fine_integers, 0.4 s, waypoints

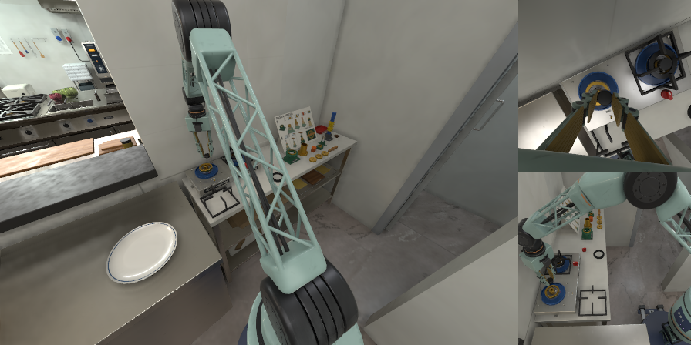R 855 -377 187, 0 -1 -100, -73 -68 1, 37. Base. Camera 33 142 758, 48 -62 -62, -79 -62 0
85536,-37664,18673,28722,-12516,40,3723,0,0,0

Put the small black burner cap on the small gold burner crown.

86179,-35220,14212,29098,-11932,-13,2889,9,13,-2
